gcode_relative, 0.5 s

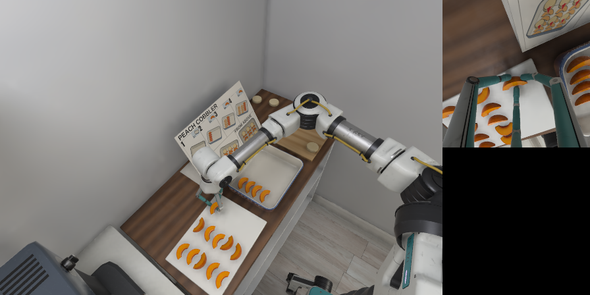R 624 -78 25, 0 0 -100, -89 -45 0, 26, tips 0 -20 199, 16 9 199, -17 10 200. Base. Camera 301 315 989, 36 -53 -77, -87 -48 -7

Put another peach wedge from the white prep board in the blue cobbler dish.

G91 G1 X-67.0 Y-49.5 Z56.3 A0.9 B5.3 C1.6 S10.1
